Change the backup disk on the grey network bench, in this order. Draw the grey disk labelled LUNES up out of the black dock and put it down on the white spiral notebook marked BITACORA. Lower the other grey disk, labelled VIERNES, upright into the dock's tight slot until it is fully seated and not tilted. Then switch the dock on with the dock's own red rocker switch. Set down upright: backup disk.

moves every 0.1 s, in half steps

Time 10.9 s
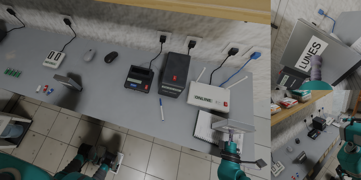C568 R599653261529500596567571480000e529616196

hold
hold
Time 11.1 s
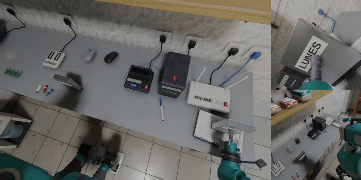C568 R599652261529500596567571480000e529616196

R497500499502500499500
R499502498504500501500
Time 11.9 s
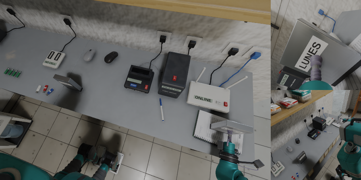C568 R599655261529497596567572482000e529619198

R498510501
R500498500
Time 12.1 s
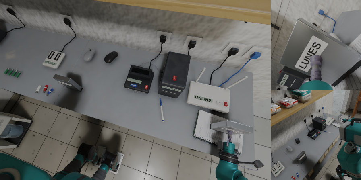C568 R599655261529496596567572483000e528619199

hold
hold
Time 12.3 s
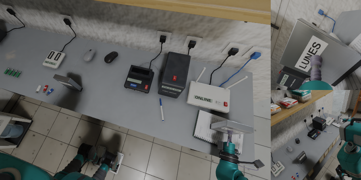C568 R599655261529497596567572482000e529619198

hold
hold
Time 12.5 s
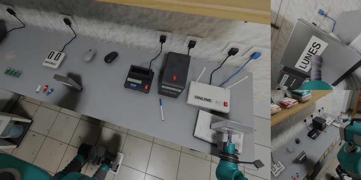C568 R599655261529497596567572482000e529619198

hold
R498500501500500500530
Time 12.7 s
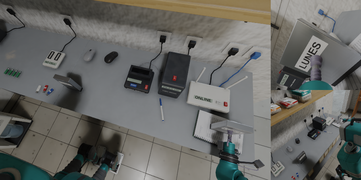C568 R599655261529497596567572482000e529619198

hold
hold
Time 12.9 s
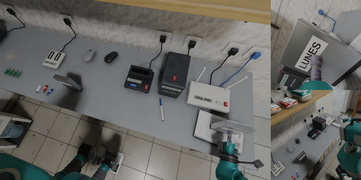C568 R599655261529497596567572482000e529619198

hold
hold
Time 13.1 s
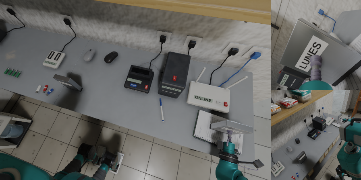C568 R599655261529497596567572482040e529619198

hold
hold
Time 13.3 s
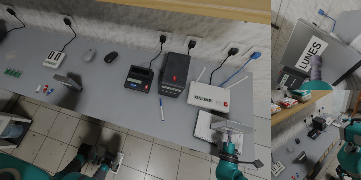C568 R599655261529497596567572482040e529619198

hold
R494500481
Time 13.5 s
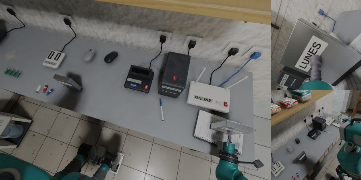C568 R599655261529497596567572482040e529619198

R481498462
R451494462
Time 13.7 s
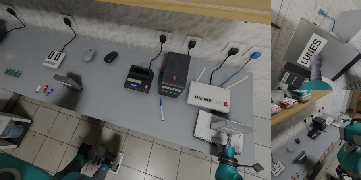C568 R598655258529497596567572482040e529616193

R422494474
R404498498
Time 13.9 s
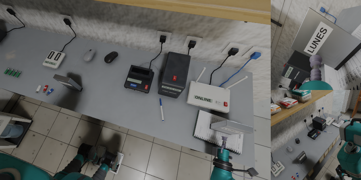C568 R588654253529497596567572482040e529608186

R399500519
R396500529
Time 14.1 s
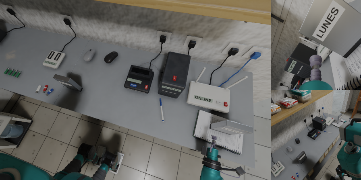C568 R580654255529497596567572482040e529601184

R393498532
R393498534
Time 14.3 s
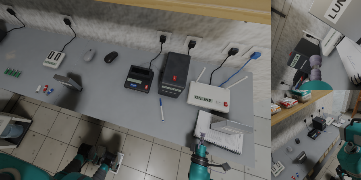C568 R565654259529498596567572481040e528597183

R395500533499498498500
R397500533
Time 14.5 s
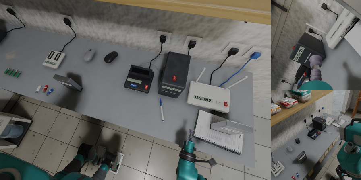C568 R554654262529498596567572481040e528596183

R394498531500500500500
R394498531
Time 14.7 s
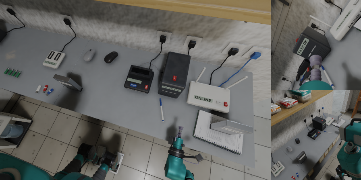C568 R545654265529498596567572481040e528597183

R396500531
R397500533500498500500
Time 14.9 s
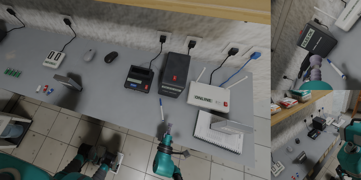C568 R533654269530498595567572481040e528600184

R395500533
R396500531
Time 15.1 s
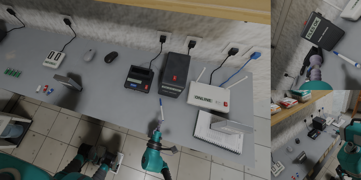C568 R522654272529498596567572481040e528606185

R396500531499500498500
R394500531e488588527
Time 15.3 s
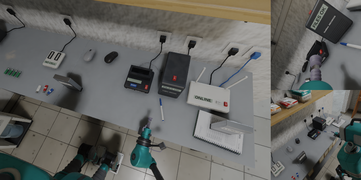C568 R507654277530499595567572480040e528615186

R396502531e482592535
R397502533
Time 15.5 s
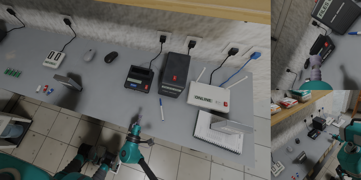C568 R498654279530498595567572480040e526625190

R397502533
R396502531
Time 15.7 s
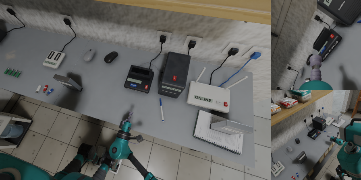C568 R484654284530499595567572480040e521637195

R396502531
R396504531e429588560
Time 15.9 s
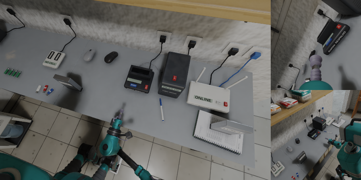C568 R472654287530498595567572480040e514649201

R394504531498500501500e422576564
R394504531
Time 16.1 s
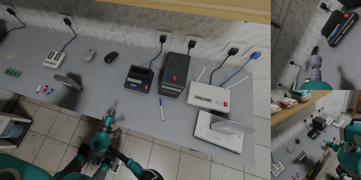C568 R460655291530499595567571480040e505657209

R396506531
R396504531
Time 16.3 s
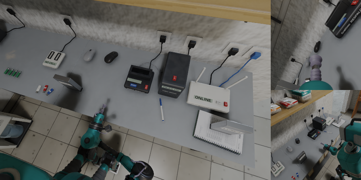C568 R449655294530499595567571479040e494664215

R396504531e407536557
R394506531
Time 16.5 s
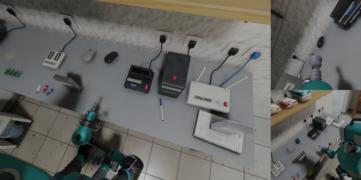C568 R437656298530499595567571479040e484669221

R397504533497498499500
R396504531
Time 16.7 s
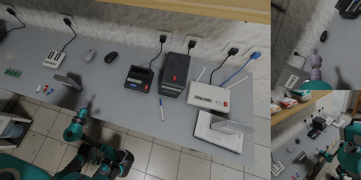C568 R428656301530499595567571479040e473671226

R396506531e405500543
R396504531e406490540
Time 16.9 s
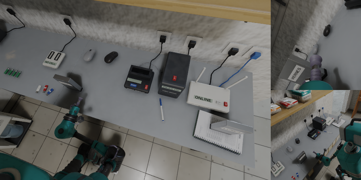C568 R414657305530500595567571479040e462671231

R396504531e404484534
R402506529e406480529
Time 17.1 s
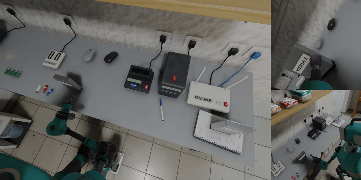C568 R405657308530500595567571479040e450669235

R412506527e415476524
R435504520e436478517
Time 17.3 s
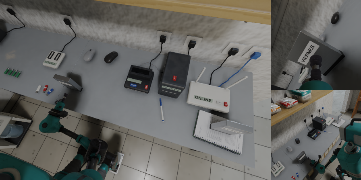C568 R392658312530499595568571479040e441666238

R458502512498500501500e460484511
R481502506
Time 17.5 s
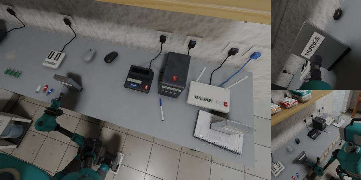C568 R387658313530500595567571479040e436664239

R494500502
hold
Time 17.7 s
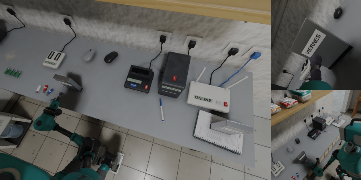C568 R386658313530500595567571479040e435664239

hold
R504502513500498500460
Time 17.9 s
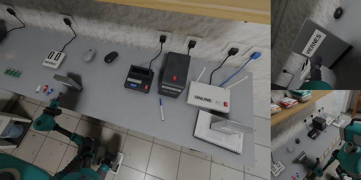C568 R386658313530500595567571479040e435664239

R510504528
R515506539
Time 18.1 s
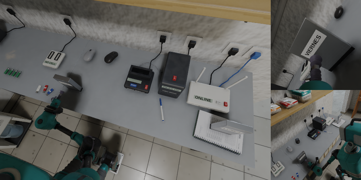C568 R386658315529500596567571479040e436664241

R517506543500498500500
R513504538
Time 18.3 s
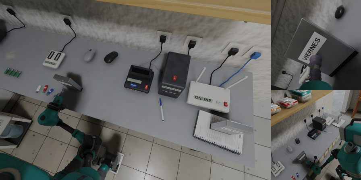C568 R389659321529500596568571480000e436662243

R510502528
R506500519
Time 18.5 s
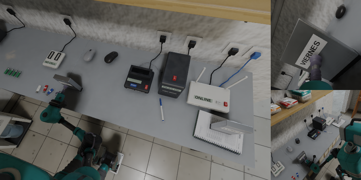C568 R390659325529500596568571480000e437661244

R505502515
hold
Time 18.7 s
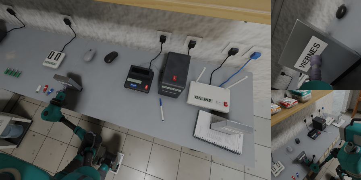C568 R390659326528500596568571480000e437661245

hold
hold
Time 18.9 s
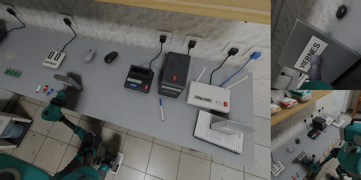C568 R390659326528500596568571480000e437661245

R503484503
R509466503
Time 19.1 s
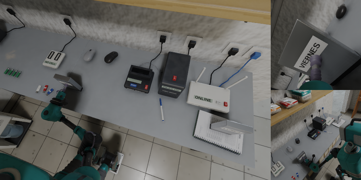C568 R391659327529501596568571479000e437661245

R525446504
R544440506
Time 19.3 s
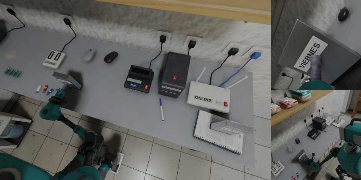C568 R392655327528501596568571479000e439661246

R569450511
R589464512
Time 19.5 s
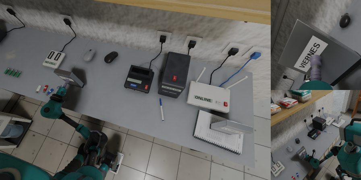C568 R401648328528501596568571479000e445662246

R596474514e578506501
R597478514e580502499
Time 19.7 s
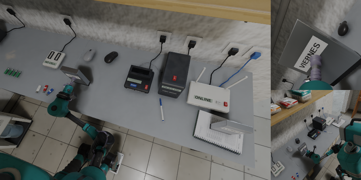C568 R409645329528501596568571480000e454663246

R598478516e576500493
R598478516e573498492
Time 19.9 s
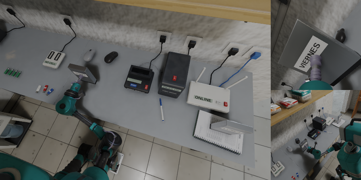C568 R422643332528501596568571480000e462663246

R598480516e573494490
R597480514e571490487
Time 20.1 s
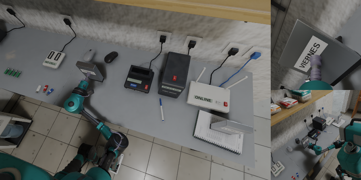C568 R434640333528501596568571480000e470662245

R599480513e571486485
R600482515
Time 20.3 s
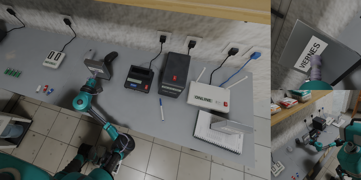C568 R445638335528501596568571480000e478661243

R600484515
R600488515
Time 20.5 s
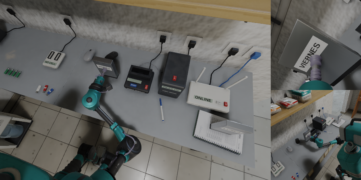C568 R456637337528501596568571480000e485659241

R600492515
R599496513
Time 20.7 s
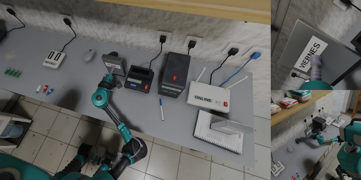C568 R467636339528500596568571480000e492657239

R599502513
R597504514e547476478
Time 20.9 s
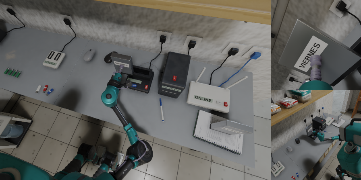C568 R478636340528500596568571480000e497654236

R589506512e540476482
R575504511
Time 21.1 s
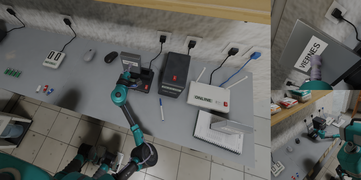C568 R489637342528500596568571480000e502652234

R553502507
R535500503
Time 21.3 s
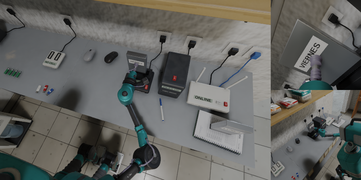C568 R495638343528500596568571480000e504650233

R517500501
hold
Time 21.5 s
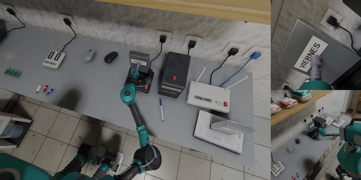C568 R497638343528500596568571480000e505650232

R500498500
hold
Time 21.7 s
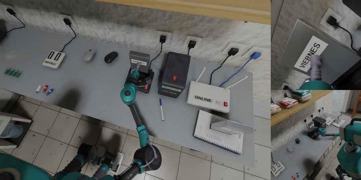C568 R497638343528500596568571480000e505650232

R498498501503500501500
R500500500
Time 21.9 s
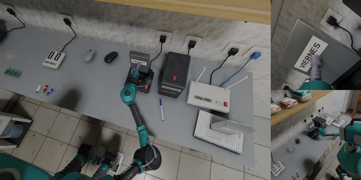C568 R497638343529500596568571480000e504650233

R500504500502498499500
R500504500504498499500
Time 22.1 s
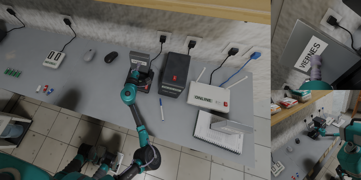C568 R497639343528500596567571481000e504650232

R499504498
R499506498
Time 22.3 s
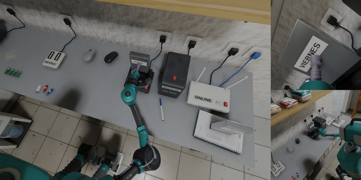C568 R497639343528498596568571482000e504651232

R500508500
R500508500
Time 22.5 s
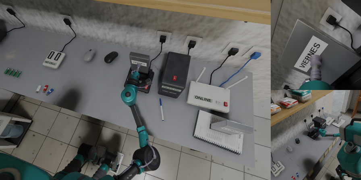C568 R497640343528498596568571482000e503651232

R500508500
R500508500502500499500
